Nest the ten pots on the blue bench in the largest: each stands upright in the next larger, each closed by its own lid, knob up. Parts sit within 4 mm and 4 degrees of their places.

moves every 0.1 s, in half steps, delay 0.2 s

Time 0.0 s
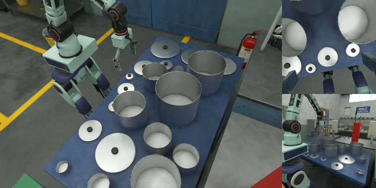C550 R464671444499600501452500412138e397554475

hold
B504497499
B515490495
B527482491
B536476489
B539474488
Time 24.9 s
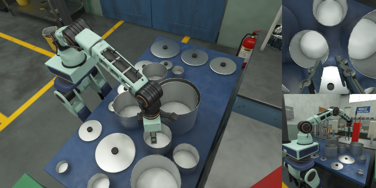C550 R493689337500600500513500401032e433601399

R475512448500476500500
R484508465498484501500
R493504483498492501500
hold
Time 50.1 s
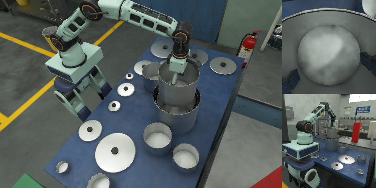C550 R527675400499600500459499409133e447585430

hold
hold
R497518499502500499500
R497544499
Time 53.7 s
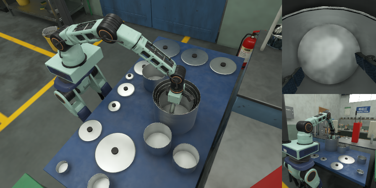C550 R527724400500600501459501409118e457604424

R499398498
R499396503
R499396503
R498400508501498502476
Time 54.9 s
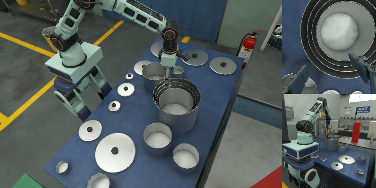C550 R517683425500600501475501403094e439573439

R466522593501482502500
R468534592501482502500
R470548584500484500500
R471560577500484500500
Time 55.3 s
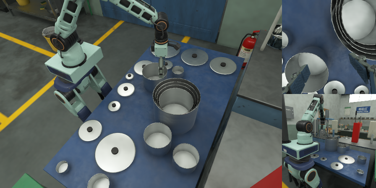C550 R510686443500600500487500401094e437568445

R472564572501486502500
R477558564500488500500
R482544549500490500500
R488528532
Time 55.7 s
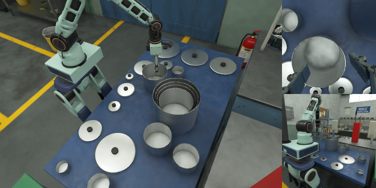C550 R503700462500600500500500400094e441570452

R495514515502498499500
hold
hold
hold
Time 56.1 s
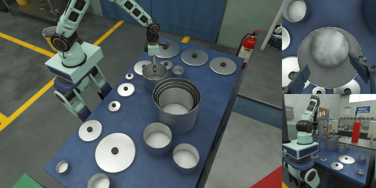C550 R501705468500600499503499400094e443571454

hold
R499528498501500502500
R499556494
R501576495
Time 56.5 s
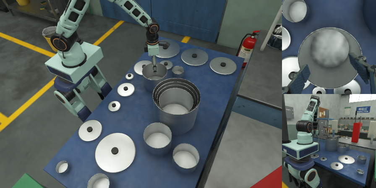C550 R501706468501600500503500400094e443571454

R500584500
R500582500
R500570500
R499550498500500500500
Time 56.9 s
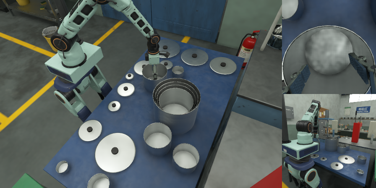C550 R501725468499600500503500400094e454582454

R500532500500500500521
R500514500
hold
hold
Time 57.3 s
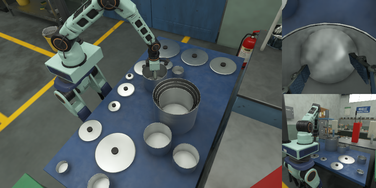C550 R501733468499600500503501400097e458587455

hold
hold
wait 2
R500484500500500500507
R500470500e484482493
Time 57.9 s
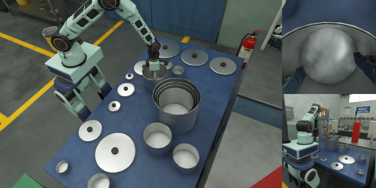C550 R501733468499600500503500400112e458588455

R500466500e482480492
R500472500e486484496
R501484502e492490498
Re497496499
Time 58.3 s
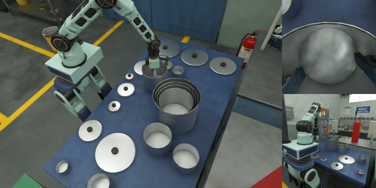C550 R501728468499600500503500400114e456585454

R499498498
hold
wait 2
R502472492
R506444483500502500500
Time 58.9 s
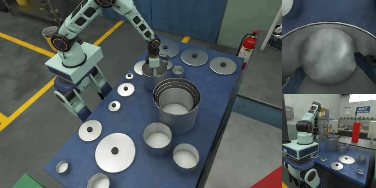C550 R501727468499600500503500400114e455584453

R510416473499506498500
R513402470500508500500
R513392467500506500500
R514392464500506500500
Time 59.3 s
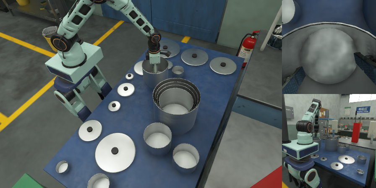C550 R503710463500600500500500400114e446575450

R514394464500508500500
R514396464500508500500
R517402453500508500500
R522414441500512500500
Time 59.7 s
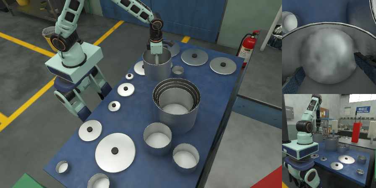C550 R506690456500600500495500400114e437568449

R530444420500516500500
R535472404500518500500
R537488396500520500500
R538492397497520499500
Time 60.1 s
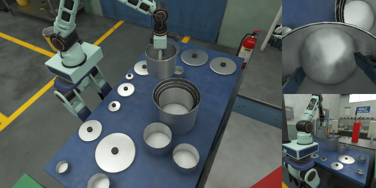C550 R512675438500600501484501401114e434567444

R540492396497520499500
R538494397499520498500
R537498400499520498500
R534504411499518498500
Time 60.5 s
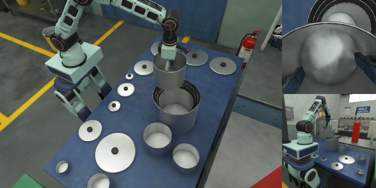C550 R521673416499600501469500405114e441575436

R524516438499512498500
R513524462499506498500
R505514485
hold
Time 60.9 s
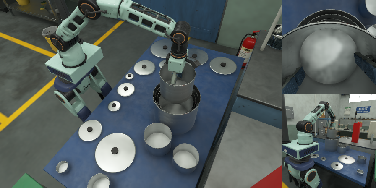C550 R526676402499600501460501409114e446583430

R499496503497500499500
hold
hold
hold
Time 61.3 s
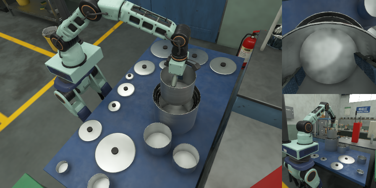C550 R526678401500600500459500409114e447584429

R500518500
R500542500
R500560500e509522483
R500566500e511524482
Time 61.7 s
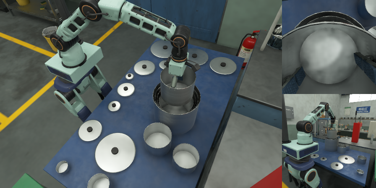C550 R526682401500600500459500409114e448586429

R497568499e515524489
R498568501
R500564500
R499566498
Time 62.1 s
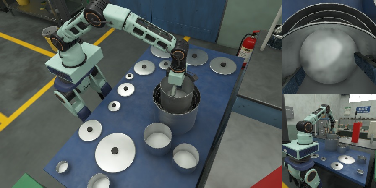C550 R527697401500600500459500409114e451592426

R499566498
R500568500
R501566502500500500500
R500564500
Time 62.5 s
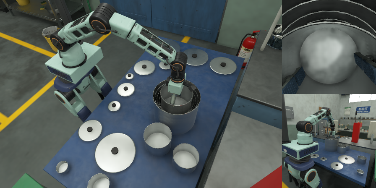C550 R526711400500600500459500409114e454597425

R500560500
R500552500
R500536500
R499520498
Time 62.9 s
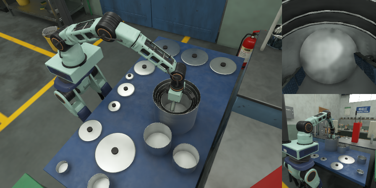C550 R527727401499600500459500409114e458607423

hold
R498504501
hold
hold
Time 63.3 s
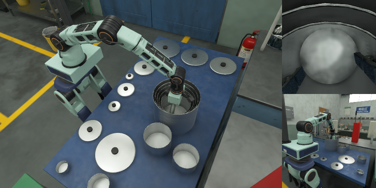C550 R527729400500600501459501409114e459609422

hold
R498504501500500500490
R498504501500500500490
R498504501500500500490
R500500500500500500493
hold
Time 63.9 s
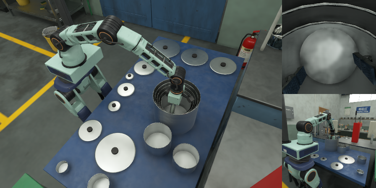C550 R526730401500600501459501409104e459609422

hold
hold
hold
R500476500
R500450500
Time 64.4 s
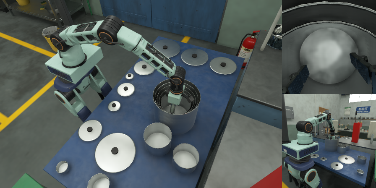C550 R526729401500600501459501409098e459609422

R500422500
R500408500
R500398500
R498398501
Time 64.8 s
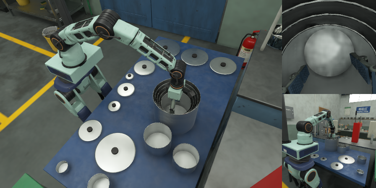C550 R527714400500600501459501409098e455600424

R498398501
R499400498500500500476
R492408486500504500500
R480422470501508502500
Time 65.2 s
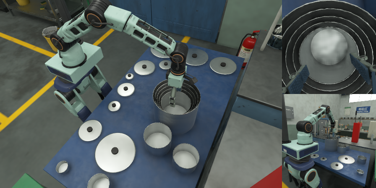C550 R526692400500600501459501409096e449589427

R464454442501512502500
R451482422500516500500
R446498414500518500500
R445502412498520501500
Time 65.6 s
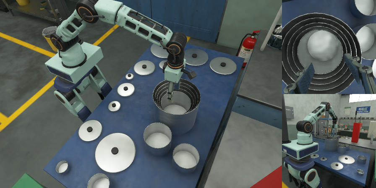C550 R521681391500600501453501412074e445585426

R444504415498520501500
R444506415500518500500
R447512415500518500500
R452526424500516500500e482518462
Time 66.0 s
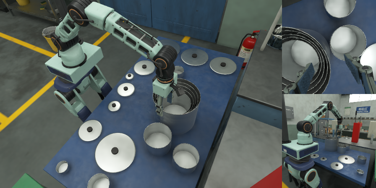C550 R507681370500600500439500421074e438584417

R468556449498512501500e492524466
R485584474e506532474
R498594492e515536482
R499586498
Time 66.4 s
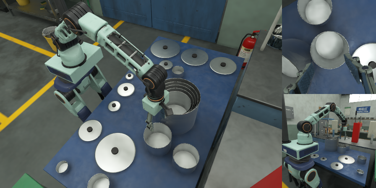C550 R500690359500600500432500426074e436588411

R498566501
R501544502
R501522502
hold
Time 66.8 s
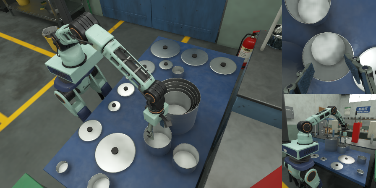C550 R499707358500600500432500426074e439596407

hold
hold
R501526502500502500500
R501556502
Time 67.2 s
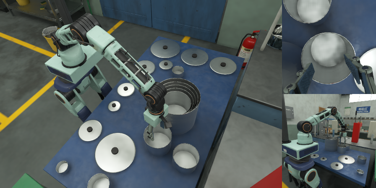C550 R499708358500600500432500426074e439597407

R501578502
R500584500
R500582500
R500574500
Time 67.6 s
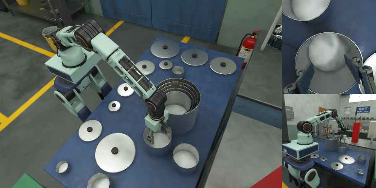C550 R500723359500600500432500427074e443605404

R500552500
R500532500500500500521
R500514500
hold
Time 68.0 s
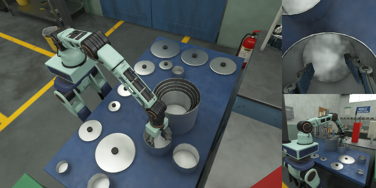C550 R500736359499600500432500427074e445613403

hold
hold
hold
hold
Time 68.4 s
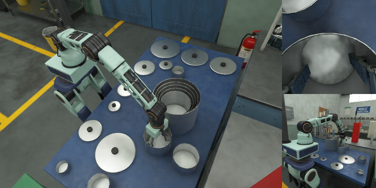C550 R500736359499600500432500427093e445613403

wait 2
R500484500499500498507
R500470500
R501464497
R500472500
R500484500
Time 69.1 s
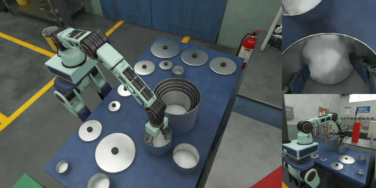C550 R500732359500600500432500427094e445611403

hold
hold
hold
R500472500
R500444500
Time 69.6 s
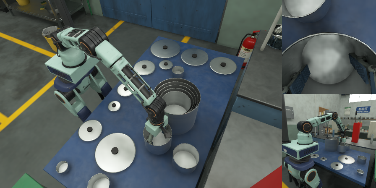C550 R500730359500600500432500427094e444609403

R500414500
R499400503
R500390500
R500390500
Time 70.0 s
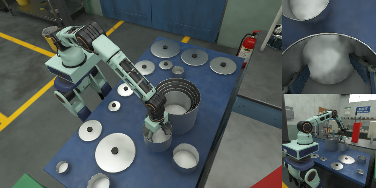C550 R499719359500600500432500427094e442602405

R500390500
R501392502
R505396509501498502500
R514404520503496501500
